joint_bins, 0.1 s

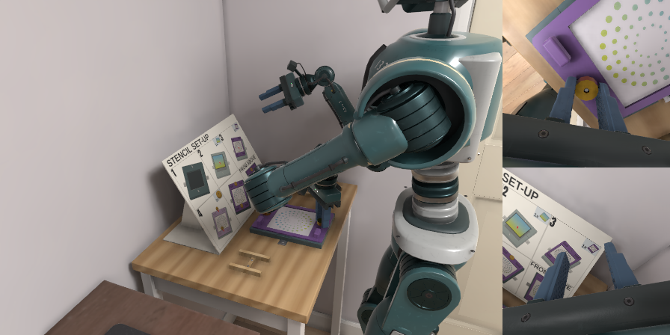R joints 12 9 13 131 -148 81 131, 503 -249 321, 87 27 -41, 47 -71 52, 46. L joints 55 3 -103 101 53 -84 -35, 252 -65 38, 1 0 -100, 66 -75 0, 26. Torso joints 494. Base. Camera 45 861 674, 38 -81 -44, -91 -40 -4

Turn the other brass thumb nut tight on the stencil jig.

128 128 128 128 128 128 128 106 136 125 121 128 133 134 87 0 128 128 128 128
